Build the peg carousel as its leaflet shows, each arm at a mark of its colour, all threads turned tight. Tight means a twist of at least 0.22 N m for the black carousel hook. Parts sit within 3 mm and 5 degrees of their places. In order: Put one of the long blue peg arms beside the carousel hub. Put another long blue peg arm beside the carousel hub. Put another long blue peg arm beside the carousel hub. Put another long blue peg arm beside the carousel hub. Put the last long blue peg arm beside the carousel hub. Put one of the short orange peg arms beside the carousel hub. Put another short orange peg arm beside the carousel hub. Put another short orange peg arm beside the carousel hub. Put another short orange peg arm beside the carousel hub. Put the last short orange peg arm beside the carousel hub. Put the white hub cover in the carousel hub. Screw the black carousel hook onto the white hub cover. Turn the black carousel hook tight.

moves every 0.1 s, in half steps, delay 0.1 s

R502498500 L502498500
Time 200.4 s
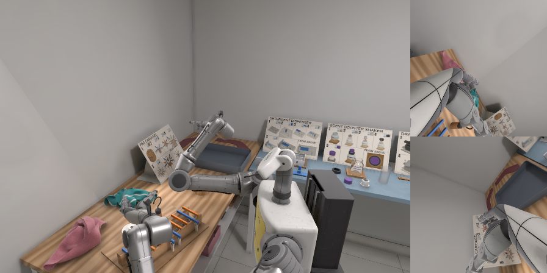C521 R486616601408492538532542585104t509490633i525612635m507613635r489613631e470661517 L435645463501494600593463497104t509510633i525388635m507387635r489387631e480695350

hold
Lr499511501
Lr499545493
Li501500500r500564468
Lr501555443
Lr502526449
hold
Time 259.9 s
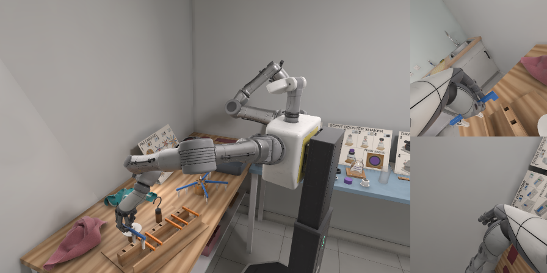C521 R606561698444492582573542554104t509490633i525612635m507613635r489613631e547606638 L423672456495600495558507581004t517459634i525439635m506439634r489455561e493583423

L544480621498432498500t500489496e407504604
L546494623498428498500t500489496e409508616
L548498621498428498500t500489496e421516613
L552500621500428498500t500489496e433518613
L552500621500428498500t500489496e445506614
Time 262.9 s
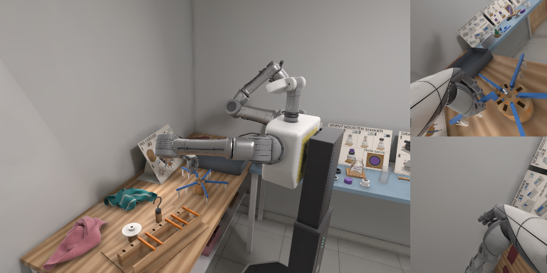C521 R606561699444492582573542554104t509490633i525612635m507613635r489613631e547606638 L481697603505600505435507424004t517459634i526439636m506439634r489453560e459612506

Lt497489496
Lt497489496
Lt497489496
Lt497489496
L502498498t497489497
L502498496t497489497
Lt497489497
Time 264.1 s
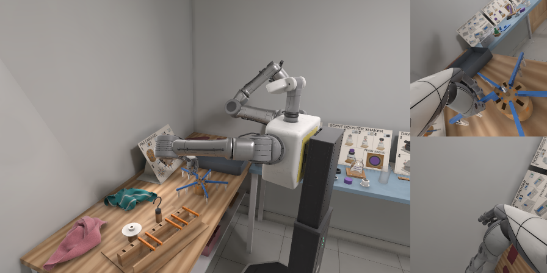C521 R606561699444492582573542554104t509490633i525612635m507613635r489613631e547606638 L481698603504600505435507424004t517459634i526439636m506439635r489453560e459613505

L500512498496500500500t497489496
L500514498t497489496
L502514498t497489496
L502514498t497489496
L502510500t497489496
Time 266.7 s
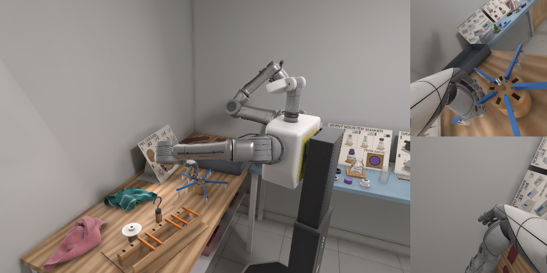C521 R606561699444492582573542554104t509490633i525612635m507613635r489613631e547606638 L481705602504600507436508423014t516464634i526434636m507434635r489456567e459619505

Lr500500503
L502488498
L502474498
L499452492500504500500
L497430482500510500500
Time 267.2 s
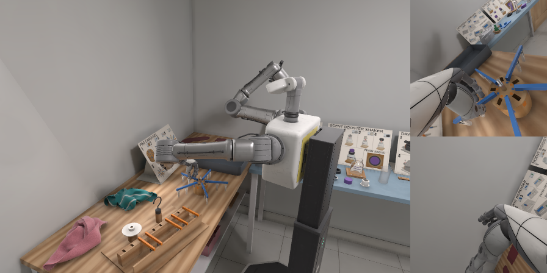C521 R606561699444492582573542554104t509490633i525612635m507613635r489613631e547606638 L480703602504600507436508423015t516465634i526434636m507434635r489456571e459617504

L487430457500528500500
L475454417500554500500
L463478388500574500500
L458494374498584498500e497498482
L458498370496588498500
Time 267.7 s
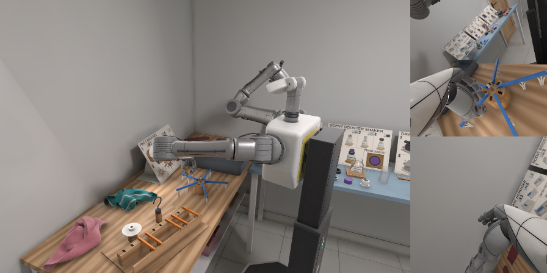C521 R606561699444492582573542554104t509490633i525612635m507613635r489613631e547606638 L476690589505600507417508445015t516465634i525434636m507434635r489456571e458610495

L460498370496588500500
L460500370496588500500
L460500370496588500500
L460498370496588502500
L457498368494588502500e503470480
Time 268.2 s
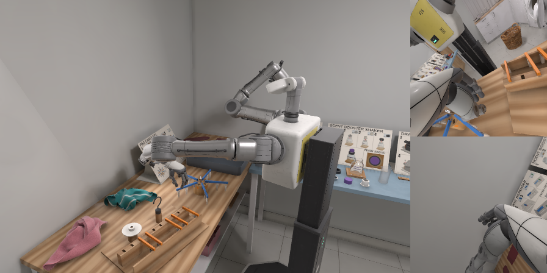C521 R606561699444492582573542554104t509490633i525612635m507613635r489613631e547606638 L463690551508600501405507530015t516465634i525434636m507434635r489456571e458607489

L460500370494588502500e504466474
L462498370494588502500e507466459
L461498368496588502500e512464445
L459498368496588502500e520462431
L459498366496588502500e527462420
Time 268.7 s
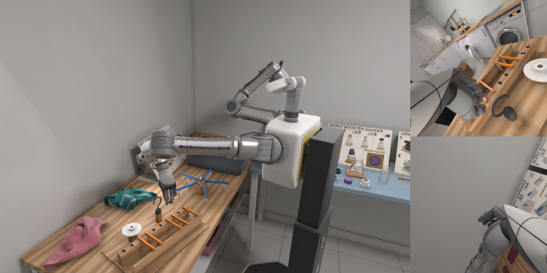C521 R606561699444492582573542554104t509490633i525612635m507613635r489613631e547606638 L451690516504600496457506590015t516465634i525434636m507434635r489456571e461597475

L459498368496588502500
L462496372498586502500
L464498374498582502500
L469506390498574502500
L474520411498560502500
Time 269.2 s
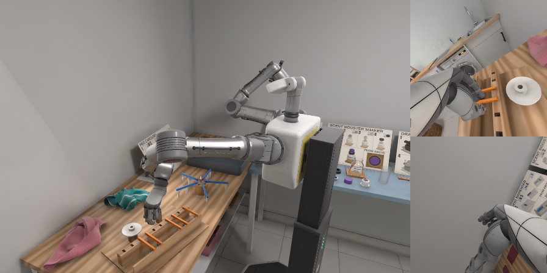C521 R606561698444492582573541554104t509490633i525612635m507613635r489613631e547606638 L440690481499600495535505594015t516465634i525434636m507434635r489456571e473587446

L482528439498540504500
L492534468498522504500
L499526490
L502512498
L502500498500500500500
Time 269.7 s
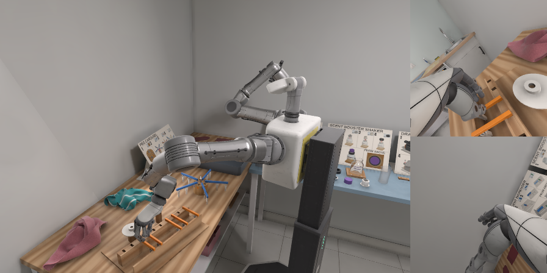C521 R606561699444492582573541554104t509490633i525612635m507613635r489613631e547606638 L435698467496600495563507577015t516465634i525434636m507434635r489456571e481588435

hold
hold
L504512502
L506526502500498502500
L506532502
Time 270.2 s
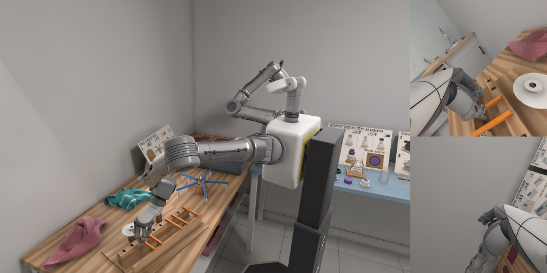C521 R606561698444492582573542554104t509490633i525612635m507613635r489613631e547606638 L435699467496600495563507577015t516465634i525434636m507434635r489456571e480588435

L504526502t500499500i500502500m500501500
L502514500t500498499i500502499m500502499e487504517
L502502498t500493499i500504499m500504499r500500498
Lt500499500i500503500m500502500r500500501
Lt500499501i500503501m500504501r500500501
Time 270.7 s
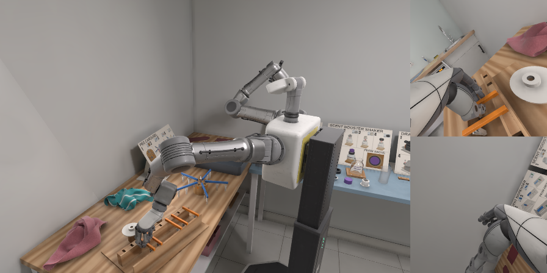C521 R606561698444492582573541554104t509490633i525612635m507613635r489613631e547606638 L435705467495600495563507578010t517462633i525436635m507436635r489456571e477590439

Lt500499501i500504501m500504501
Lt500497501i500506500m500505500
L502498500t500501500i500507499m500501499
Lt500495498i499503498m500502498r500500499
Lt501490496i499504498m500504498r500500497
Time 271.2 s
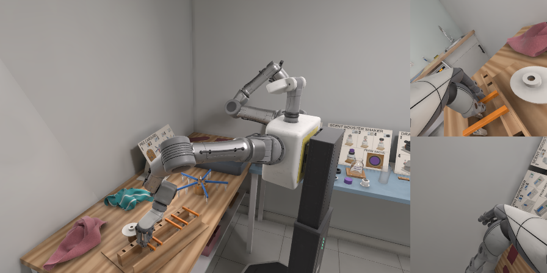C521 R606561698444492582573541554104t509490633i525612635m507613635r489613631e547606638 L435705467495600495563507578006t516462635i526441636m507440636r489456572e477590439

L502496500t502484495i498505498m499506498
L502482500t501486496i499506498r500500497
L504466500t501487496m499506497r500500497
L504448500500500500500t501488496i498507497m500507497r500500497
L504432500t501488496i498507497r500500497
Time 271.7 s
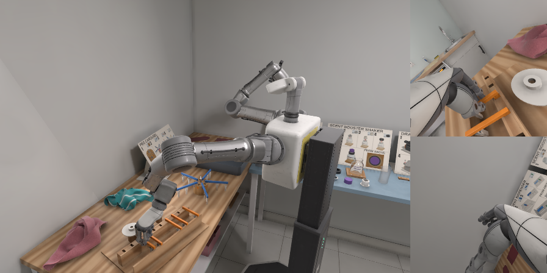C521 R605561699444492582573541554104t509490633i525612635m507613635r489613631e547606638 L435702466495600495563507578004t517460634i526440636m506440635r489456568e479589437

L502406502t501488496m500506497r500499497
L504386506500496500500t501488496r500499497
L512382527500476500500t501488496r500499497
L519394553500456498500t501487496r500499497
L523428575498440498500t501487496i499506498e441482574
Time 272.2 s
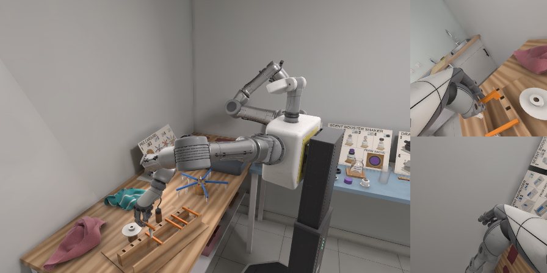C521 R606561698444492582573541554104t509490633i525612635m507613635r489613631e547606638 L436676469495600495557507582004t517460634i525441635m507441635r489455563e489583427

L524462587498430498500t501487496r500499498e423486603
L526484591498426498500t501487496r500499499
L530496590500426498500t501488496
L532498588500426500500t501488496
L532498586500424500500t501488496
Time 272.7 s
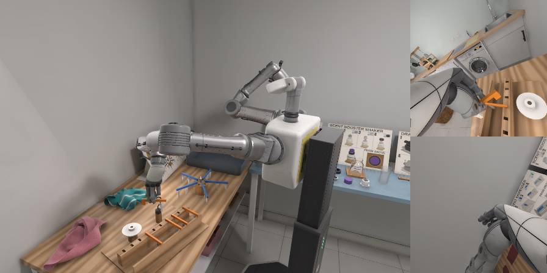C521 R605562699444492582573541554104t509490633i525612635m507613635r489613631e547606637 L443666490499600493498507600004t517460634i526440636m507441635r489454560e473581449

L530500588500424498500t501488496e463520579
L528500588502426498500t501488496e470518570
L528500590502426500500t501488496
L530500588502424500500t501488496
L532500586502424500500t501488496
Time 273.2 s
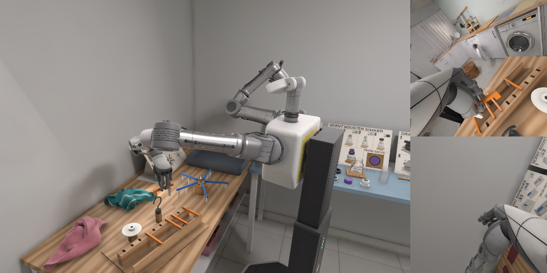C521 R606561699444492582573542554104t509490633i525612635m507613635r489613631e547606638 L450666514504600494434507575004t517460634i526440636m507441635r489454560e465586468

L532498586502424500500t501488496
L530500586502424500500t501488496
L530500588502424500500t501488496
L530500588504424500500t501488496e497508508
L532500588504424500500t500488496
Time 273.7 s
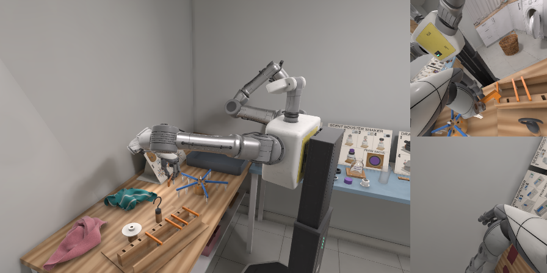C521 R606561698444492582573542554104t509490633i525612635m507613635r489613631e547606638 L458666538506600498401506514004t517460634i526440636m507441635r489454560e462591473

L532498586504424500500t500488496m499507497
L532498586504424500500t500488496
L532500586504424500500t500488496
L532500588504424500500t500488496
L530500588504424500500t500488496
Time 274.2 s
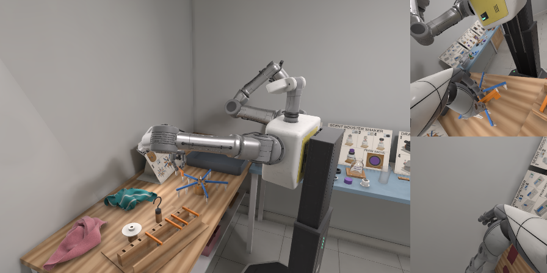C521 R606561698444492582573542554104t509490633i525612635m507613635r489613631e547606638 L465666561505600502415506448004t517460634i526440636m506441635r489454560e462591473

L532500586502424500500t500488496e500478524
L532504586502424500500t500488496e501462542
L534514586504426500500t500488496e504448568
L529542574504436502500t500488496e504456590
L522568559502450502500t500488496
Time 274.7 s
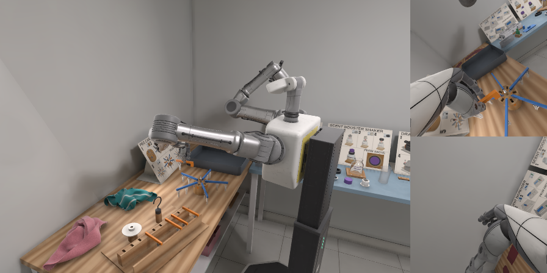C521 R606561698444492582573541554104t509490633i525612635m507613635r489613631e547606638 L473668585503600505468506405004t517460634i526440636m506441635r489454560e463581482

L514580533502470502500t500488496
L507580512t500488496
L502578500t500488496
L502572496t500488496
L504558498t500488496
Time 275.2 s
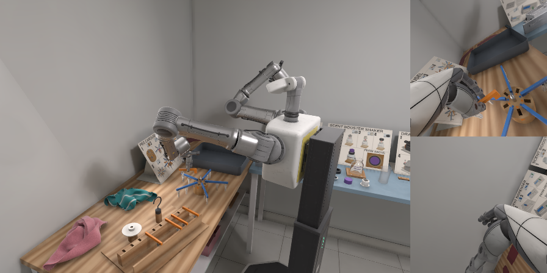C521 R606561699444492582573542554104t509490633i525612635m507613635r489613631e547606638 L475688593500600506492506401004t517460634i526440636m506441635r489454560e462584499

L502542500t500488496
L502522500t500488496
L504506498t500488496
Lt500488496
Lt500488496
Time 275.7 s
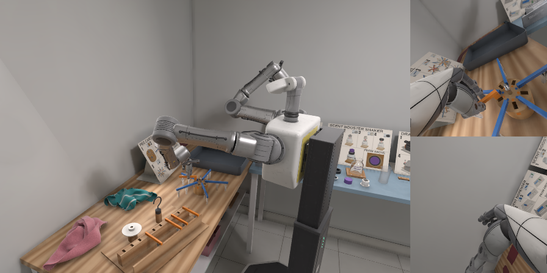C521 R606561699444492582573542554104t509490633i525612635m507613635r489613631e547606638 L475698593500600507492507401004t517460634i526440636m506441635r489454560e460593500

L502500500t500488496
L502504502500504504500t500488496
L502508502500508506500t499488496
L502512500500506504500t499488496
L502514500t499488496
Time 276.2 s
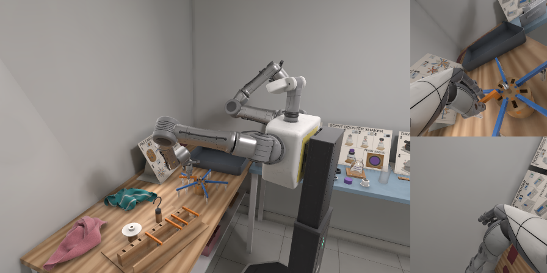C521 R606561699444492582573542554104t509490633i525612635m507613635r489613631e547606638 L475699593498600507489507401004t517460634i526440636m506441635r489454560e460594501

L502514500t499488496
L502512498t499488496
L502508498t499488496m500507496
Lt499488496
Lt499488496
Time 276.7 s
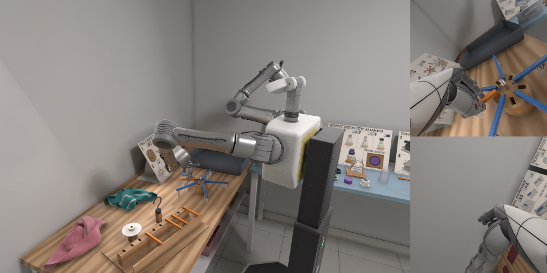C521 R606561699444492582573542554104t509490633i525612635m507613635r489613631e547606638 L475702593498600507488507401004t517460634i526440636m506441635r489454560e459597501

Lt499488496
Lt499488496
L504504500500500502500t499488496
L504508500500500504500t499488496
L504510498t499488496
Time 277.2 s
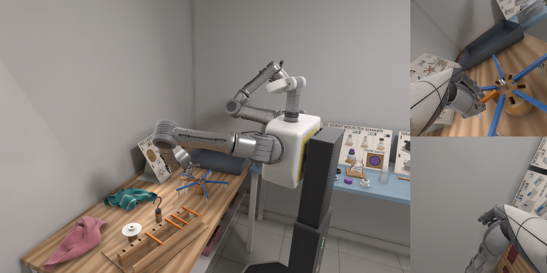C521 R606561699444492582573542554104t509490633i525612635m507613635r489613631e547606638 L475703593497600507488507401004t517461634i526440636m507441635r489454560e459597502

L504508498500500504500t499491497i499504499m500505498
L502506498t500497499i500501499m500502499
Lt500501500i500499500m500499500
hold
Lt500501500i500499500m500499500
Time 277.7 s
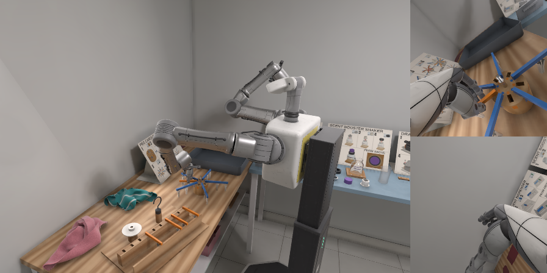C521 R606561699444492582573542554104t509490633i525612635m507613635r489613631e547606638 L475705593495600507488506401006t516462634i526439636m507440635r489454560e460597504

Lt500501500i500499500m500499500
Lt500503500i500497500m500497500
Lt499504500i500496500m500496500
Lt500503500i500495500m500496500r500501503
Lt500501500i500497500m500497500r500501506
Lt500499500r500501507
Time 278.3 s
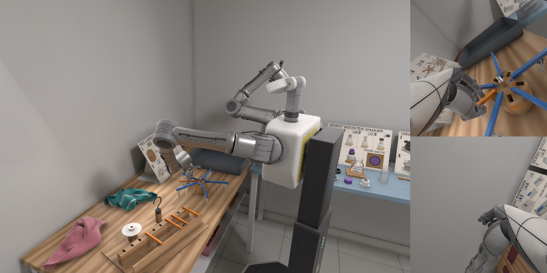C521 R606561699444492582573542554104t509490633i525612635m507613635r489613631e547606638 L475705593495600507488506401015t516466634i526434636m507435635r489454562e460597504

Lr500501506
L502496498r500501505
Lr500501504
L502494498
L504482498
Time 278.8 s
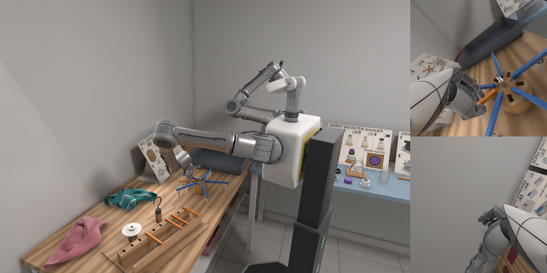C521 R606561699444492582573542554104t509490633i525612635m507613635r489613631e547606638 L475705593495600507488506401015t516465634i526434636m507434635r489456570e460597503

L502466498
L499442490500508500500
L498428476498522500500
L489442449498546498500
L477466421500570498500
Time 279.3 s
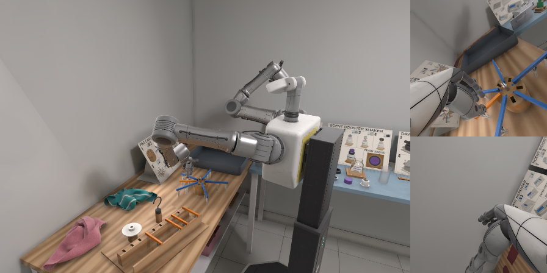C521 R606561699444492582573542554104t509490633i525612635m507613635r489613631e547606638 L475692590495600507476506403015t516465634i526434636m507434635r489456571e460591497

L465484400500584498500
L467494396500590496500
L471498400498592496500
L474498402498592496500
L474498402496592498500
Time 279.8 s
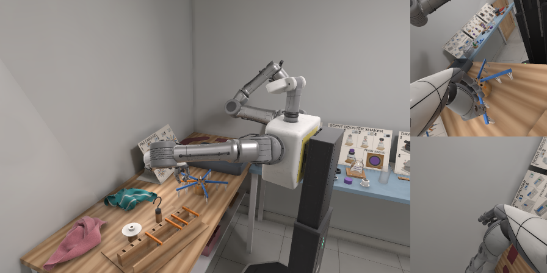C521 R605561698444492582573541554104t509490633i525612635m507613635r489613631e547606638 L467689566502600508419506442015t516465634i526434636m507434635r489456571e460607474

L473500400496592498500
L473500400494592498500
L473498400494592500500
L473498400494594500500
L473498400494592500500
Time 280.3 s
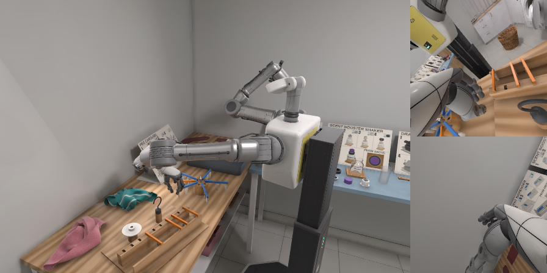C521 R606561698444492582573541554104t509490633i525612635m507613635r489613631e547606638 L459689536507600503405506532015t516465634i526434636m507434635r489456571e460606476

L475498399494592502500e502472500
L475498399494592502500e507464484
L475496399494592502500e510466471
L473496398496594502500e515468457
L473498398496594502500e522466442
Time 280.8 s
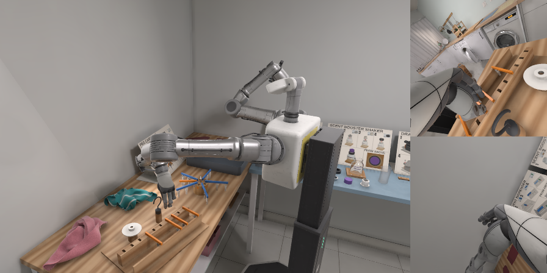C521 R606561699444492582573542554104t509490633i525612635m507613635r489613631e547606638 L451689509504600496462506592015t516465634i526434636m507434635r489456571e462598470

L475498397496592502500
L477496399496590502500
L478498403498588504500
L480512415498576504500
L486526433498560502500
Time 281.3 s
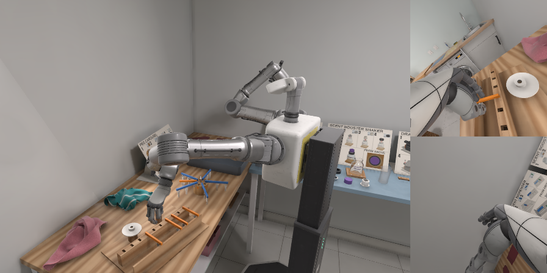C521 R606561698444492582573541554104t509490633i525612635m507613635r489613631e547606638 L444690482498600494543506590015t516465634i526434636m507434635r489456571e473589446

L491532458498538502500
L497532482498518502500
L500520496
L502506500500502502500
L504498498
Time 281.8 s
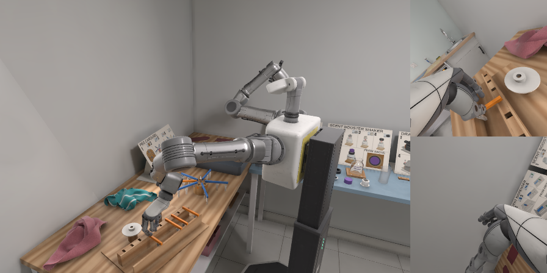C521 R605561699444492582573541554104t509490633i525612635m507613635r489613631e547606638 L441697475496600494563507577015t516465634i526434636m507434635r489456571e478589438

L504496498500500500500
hold
L502500500
L504514500
L504528502500498500500e481510521
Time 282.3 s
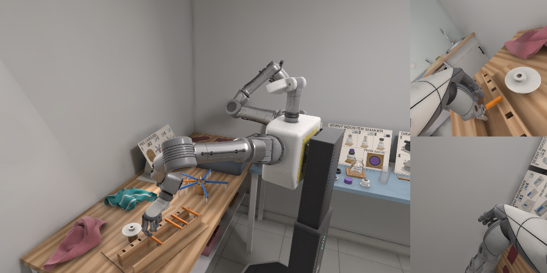C521 R606561698444492582573541554104t509490633i525612635m507613635r489613631e547606638 L441698474495600494563507577015t516465634i526434636m507434635r489456571e478589437

L504534502e478512528
L504530500t500499500i500502500m500501500
L502518498t500496499i499503499m500502499
Lt500499500i500502500m500501500
Lt501496500i500504500m500504500
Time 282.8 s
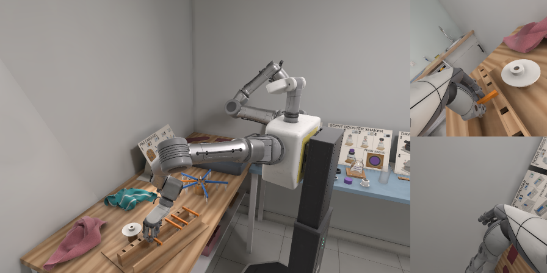C521 R605561698444492582573541554104t509490633i525612635m507613635r489613631e547606638 L442705474496600494563507578011t516463634i525436635m507435635r489456571e474592442

Li500504500
Lt501496500i500505500m500505500
L502498500i500505500m500505500
Lt500499500i500501500m500501500
Lt501494498i499502499m500501499r500500499
